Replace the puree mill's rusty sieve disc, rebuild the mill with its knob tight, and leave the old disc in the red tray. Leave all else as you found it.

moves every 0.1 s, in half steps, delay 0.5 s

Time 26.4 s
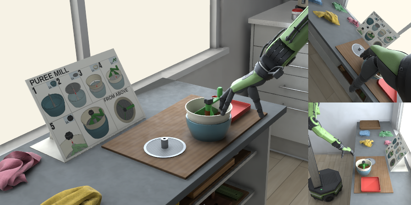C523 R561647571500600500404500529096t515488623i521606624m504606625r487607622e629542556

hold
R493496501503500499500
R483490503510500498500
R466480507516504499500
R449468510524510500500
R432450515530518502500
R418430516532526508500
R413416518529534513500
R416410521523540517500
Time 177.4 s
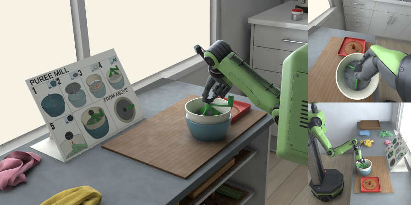C523 R541651614456588518574524562014t515526624i516566625m507544563r490542556e592637544

R497498497508502506500t500501500i500500501
R499496497t500498500i500501500
R498496499498500499500t500497500i500502500
R494496504482490485500t500496500i500503499
R493494506470480473500t500494500i500506500m500499503r500499502
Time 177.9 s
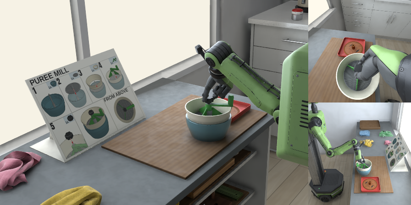C523 R541651614455587520574524562014t515526624i515567625m507544563r490542556e593637544

R495494506474476475500t501495500m500500506r500499505
R498496504480474480500m500499507r500498506
R498498504483464479500m500500506r500499506
R496498505482448476500i500501500m500500505r500499505
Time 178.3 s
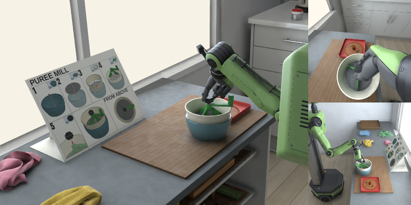C523 R540650614457589516573524563019t514523624i515570625m507544563r490542556e591636545

R493500506484430473500
R491500505486414472500
R491500500492404470500
R490500498498400471500
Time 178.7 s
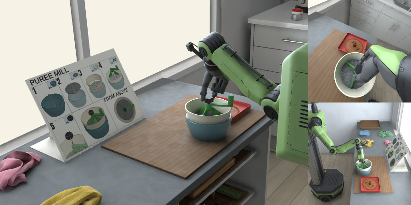C523 R540650614473596492562524575026t515518624i515575626m507543571r490540562e583629549

R491500496503398469500
R490500493508400468500
R491502491514408469500
R494504489518416471500
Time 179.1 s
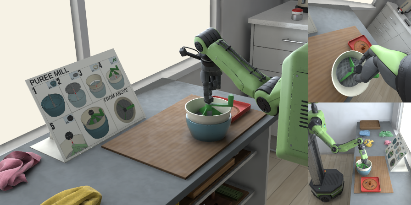C523 R540650614511596476504524597026t515518624i515576626m507544574r490540566e579625551

R498504490521428474500
R500504491523438478500
R500504491524446480500
R500506491523456484500
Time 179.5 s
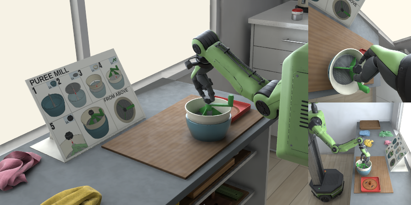C523 R539650614540591499449524583026t515518624i515576626m507544574r490540566e579629548

R500504496513476491500
hold
R500500500500500500500
R498500499500500500500
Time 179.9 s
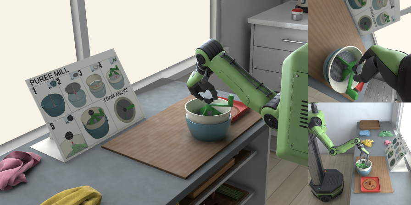C523 R539650613548580537419524554026t515518624i515576626m507544574r490540566e585637542

hold
Rt500504500i500495500
R500502500t500505500
Ri500495500
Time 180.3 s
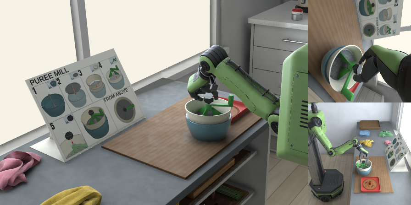C523 R539651613546575547414524546026t515518624i515576626m507544574r490540566e588639541

R501502498t500504500i500494500
R501502498t500503500
R498502499t500504500i500494500
R498502499497502501500t500503500i500495499
R499502502491514505500t501510498i501489497m500500498r500501498
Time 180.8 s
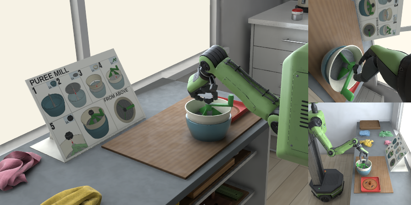C523 R539651613546576547414524546021t515522624i515571626m507544574r490540566e588639541

R500500504485526509500t502518495i503482494m500500497r500500497
R499498506481538513500t503520494i503481493m500500497r500500497
R501498507479546517500t502521494i503480493m500500497r500500497
R501498507480556520500i503481494m500500497r500500497
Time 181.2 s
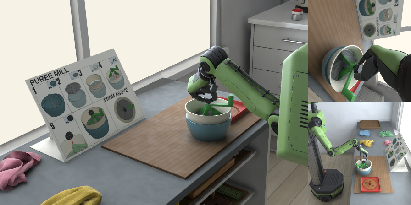C523 R539651613546576546414524546017t515523624i515567626m507544574r490540566e588639541

R503498508479564521500m500500497r500500497
R506498507481576527500m500500497r500500497
R507498508485586528500
R508498506490594531500t503520495i503480494m500500497r500501498
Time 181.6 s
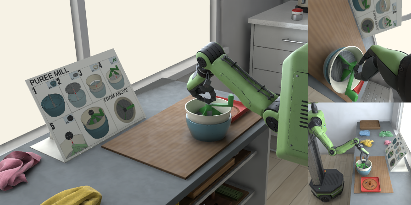C523 R539651613548584526425524561015t515525624i515565625m507544571r490540563e583634544

R510498502495598531500
R509500500501600531500m500500497r500501498
R508500497506598529500
R507500494511588529500
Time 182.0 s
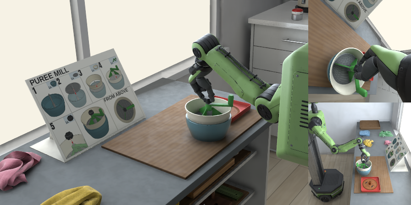C523 R539651614532594487468524592015t514525624i515566625m507544567r490540558e579627549

R505502494514578526500i504479493m500501499r499502499
R503502493515560525500
R501500492515542520500
R501500494514528517500
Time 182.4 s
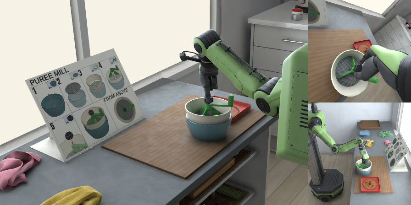C523 R540651614493597477533524591014t515526624i515567626m507544564r490542556e581626550

R498502495517522516500
R499500493520518520500
R499500493520516520500
R498500495512510512500
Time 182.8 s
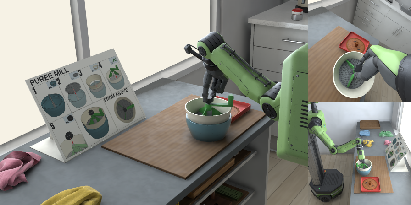C523 R540651614469595498567524570015t515526624i516567626m507545563r489543555e585631548

R495500496505502504500
hold
hold
R496498498t502510498i501489497
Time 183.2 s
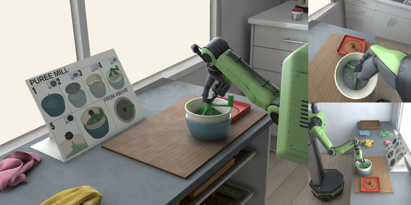C523 R541651613457589516574524563014t514526624i516566626m507545563r489543555e591636545

R496496498t500501500i500500501
Rt500499500i500502500
R496496500498498499500t500497500i500502500
R496494505486490487500t500496500i500503499
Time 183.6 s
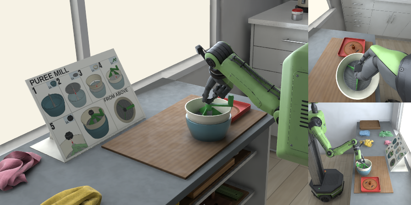C523 R541651613456588519574524562014t514526624i516566626m507545563r489543555e592637544

R495494506475480478500t500493500i500506500m500499503r500499503
R495494506476474476500t501495500m500499507r501497506
R496498505480468480500i499504500m500498507r501497506
R496498505481456478500m499500506r500498506
R496498505483440475500m499500505r500500505
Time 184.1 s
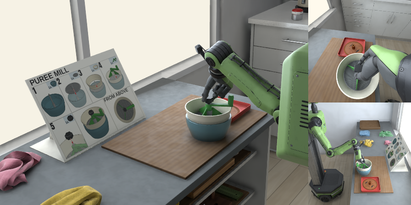C523 R540651613457589516574524563019t514524624i516570626m507545563r489543555e590635545

R494498504486426474500
R492500503489414471500r500500502
R491500500494406471500m500500501
R490500498498402471500
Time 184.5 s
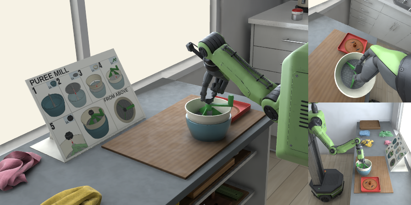C523 R540650614473596492563524574026t515518624i516576626m507543569r490540561e583628550

R489500495505402469500
R490502493510404469500
R493502490516412470500
R496502489519422473500
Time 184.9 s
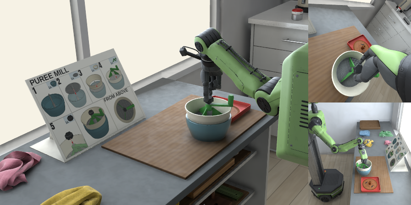C523 R540650614509596475508524597026t515518624i515576626m506543574r490540566e579625551

R498504490521432474500
R498504490522440477500
R500506491522448481500
R499506493522458486500
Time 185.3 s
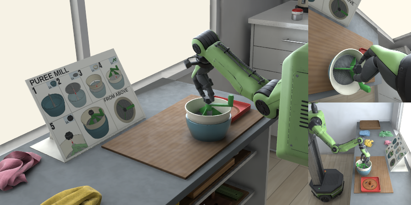C523 R539650614539592496453524585026t515518624i515576626m506543574r490540566e580629548

R500504496515476491500
hold
hold
hold
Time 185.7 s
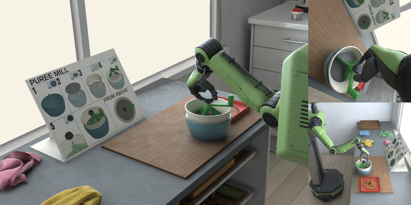C523 R539650613548581533421524556026t515518624i515576626m506543574r490540566e585637542

Rt500505500i500494500
R501502498
Rt500505500i500494500
R500502500t500504500i500494500
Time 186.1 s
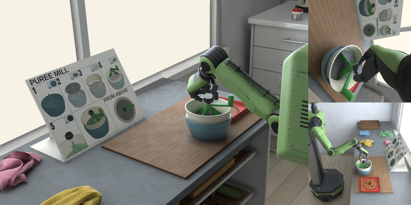C523 R539651613546575547414524545026t515518624i515576626m506543574r490540566e588639541

R500502500500500500500t500499500i499494500
R500502500497502501500t500501500i500498500
R499502502491514505500t501509498i501491497m500500499r500500499
R500500504485526509500t501517496i502484495m500500497r500500497
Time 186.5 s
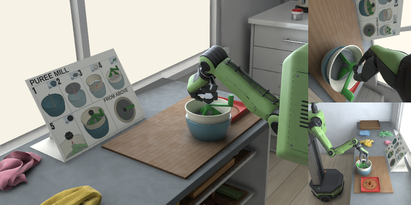C523 R539651613546576547414524546020t515522624i515571626m506543574r490540566e588639540

R499498506481536513500t502522494i503480493
R499498506479546517500i503481494m500500497r500500497
R501496507478556519500i503481494m500500497r500500497
R503496508479564521500m500500497
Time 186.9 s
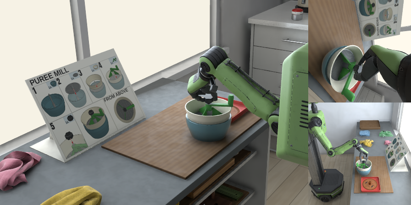C523 R539651613547578542416524549018t515522625i515568626m506543574r490540566e587638541

R505498509481576527500m500500497r500500497
R506496507487586529500
R508496506490594531500m500500497r500501497
R509498504495598531500
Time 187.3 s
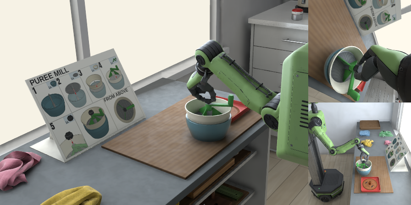C523 R539652613547586518430524568015t515525624i515567625m506543570r490540562e581632546

R509498500501600531500m500500497r500501498
R508498497506598531500
R509498495511588529500
R507500494514576526500m500501499r500502499
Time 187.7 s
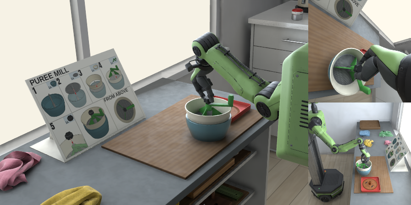C523 R539651614527595484475524594015t515525624i515567625m506543567r490540559e579626550

R503500493515560525500
R501500492515544520500
R501500494516530518500
R499500493517522516500
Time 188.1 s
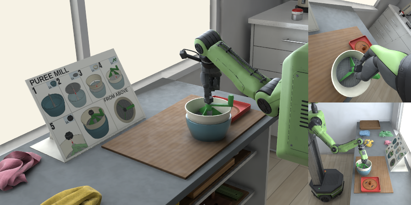C523 R540651614489597479540524588015t515525624i515567625m506543564r490541557e582627550

R499500493523520522500
R501502492528518526500
R501500494518510519500
R497500497506504507500
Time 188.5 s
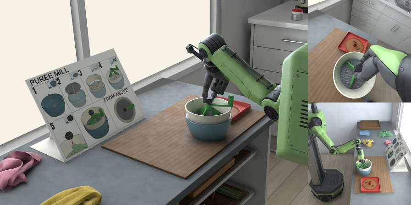C523 R540651614467594500569524569015t515525624i515567625m506544563r490543556e587632547

hold
hold
R496496500495498496500t502514496i502485496m500501500
R496496500492498494500t501505499i501495499m500501500
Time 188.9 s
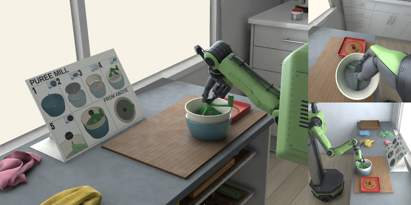C523 R541652613454586521574524563015t515525624i515567625m506544563r490543556e595638543

R496496498498500499500t500499500i500501500m500499500
R496494498502498501500t500498500i500502500m500499500
R497492503488488488500t500497500i500502500
R495492506470476473500t500496500i500503500
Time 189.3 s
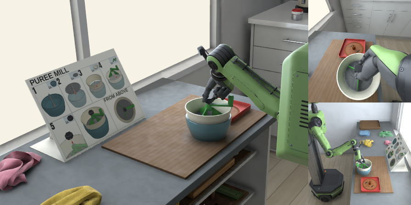C523 R541651614454586521574524562015t514525624i515567625m506544563r490543556e594638543

R492494507468466470500t501495500i500505500m500499505r500498504
R495498506473458472500m500500506r500497506
R497498507478438470500i500503500m500501507r500498507
R493498506483418470500m500500506r500499506
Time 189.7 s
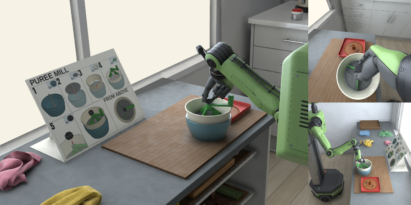C523 R541651613456588518574524563018t514523624i515570625m506544563r490543556e591636545

R490500502488404468500m500500505r500500504
R489500499493396466500
R490502498500394467500r500500501
R491502496505400469500m500500501r500500501
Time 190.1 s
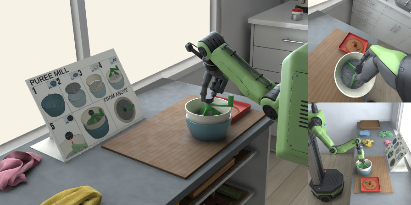C523 R540650614476596488558524578025t514519624i515574625m506543568r490541560e582627550

R493504492509410471500
R493504492512426475500
R495502496508456486500
R499500497502486495500
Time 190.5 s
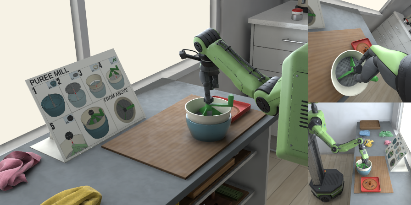C523 R539650614520596479488524596026t515518624i515575625m506544574r490540565e579626550

R500500500
hold
Rt501503500i500496500
Rt501504500
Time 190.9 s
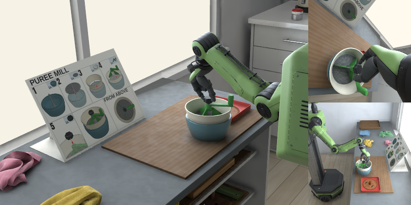C523 R539651614542591502445524580026t515518624i515575625m506544574r490540566e580630547

R499500497t500504500i499495500
R499502497t500504500i500495500
R500504500i500495500
Rt500503500i500495500
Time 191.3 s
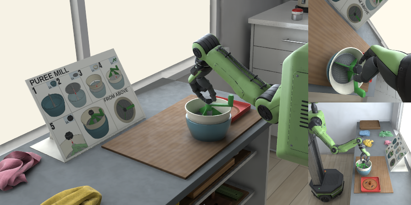C523 R539651614543590503444524579025t515519624i515575625m506544574r490540566e580630547

R500502500499504502500t500503500i500495500
R501500503497522507500t500505499i500494498m500500499r500500499
R505500504492542514500t501513497i502487496m500500497r500500497
R506500505491562520500t502519495i503481494
